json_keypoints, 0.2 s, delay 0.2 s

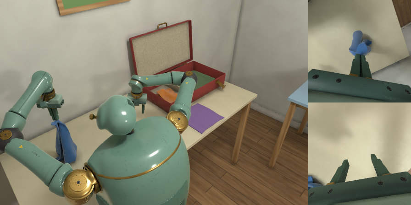R 461 -301 180, 9 1 -100, -70 -71 -7, 59. L 523 142 345, 0 1 -100, 71 70 1, 3. Base. Camera -477 357 1037, 62 -53 -57, -67 -74 -4
{"right": {"points": [449.7, -302.1, 299.3, 488.6, -272.8, 182.7, 433.3, -329.3, 177.0]}, "left": {"points": [523.7, 140.4, 464.8, 531.3, 150.1, 344.9, 515.1, 134.1, 344.7]}, "base": [0.0, 0.0, 0.000]}

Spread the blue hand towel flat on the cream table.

{"right": {"points": [448.7, -302.3, 300.9, 487.6, -273.0, 184.3, 432.3, -329.5, 178.6]}, "left": {"points": [524.2, 140.4, 466.4, 530.8, 149.1, 346.5, 516.6, 135.0, 346.3]}, "base": [0.0, 0.1, 0.000]}
